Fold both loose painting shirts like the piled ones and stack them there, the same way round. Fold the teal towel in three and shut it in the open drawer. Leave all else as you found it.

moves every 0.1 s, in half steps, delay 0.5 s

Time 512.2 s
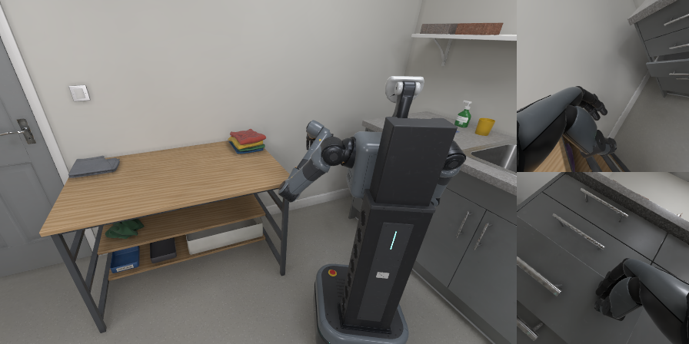C529 R710745606563564544553423536006t516536623i524558625m506558624r486558621e702680514 L578660603501599510487510401046t517485624i526422625m506422624r485422621e535673517

R534500513r500503501
R532500512m500501500
R532500512
R530498512
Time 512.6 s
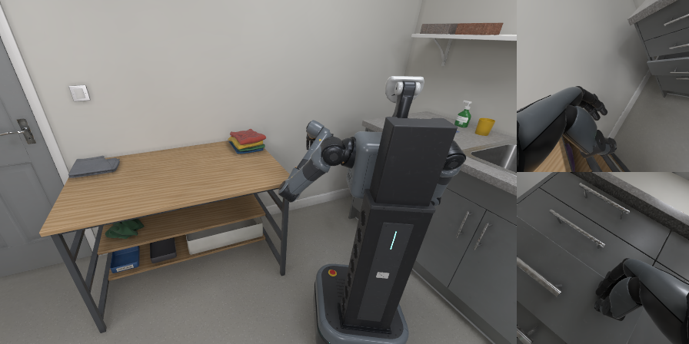C529 R715744607563564544553423536006t516536623i524558625m506557624r486558621e704680514 L578660603501599510487510401046t517485624i526422625m506422624r485422621e535673517

R528498511m500502500
R525500509
R520500506r500503501
R510498503m500500501
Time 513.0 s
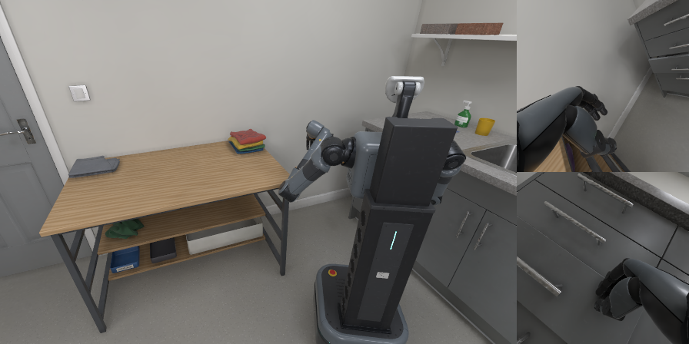C529 R721745610563564544553423536006t516536623i524558625m506558625r486558621e706679516 L578660603501599510487510401046t517485624i526422625m506422624r485422621e535673517

R504498502m500499500r500498500
hold
Rr500498499
hold
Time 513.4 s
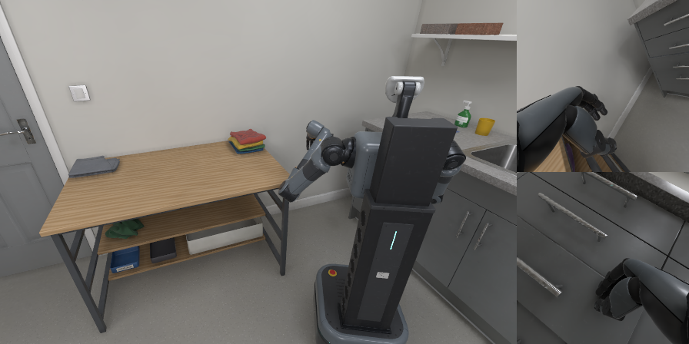C529 R726745612563564543553423536006t516536623i524558625m506558624r486559621e707678517 L578660603501599510487510401046t517485624i526422625m506422624r485422621e535673517

R502500501
R504500502
R506500501
R508500502r500501501
hold
